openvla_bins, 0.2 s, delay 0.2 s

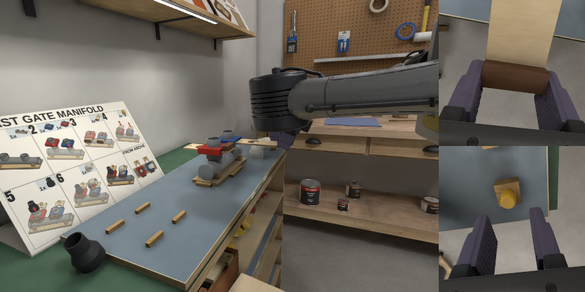R 243 -36 1033, 4 96 26, 43 -26 86, 36. L 214 -12 779, -27 88 39, 43 -25 87, 53. Base. Camera 1205, -4 -96 -27

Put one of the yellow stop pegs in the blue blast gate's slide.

128 128 128 128 128 128 97 124 128 130 128 128 128 118 128 128 128
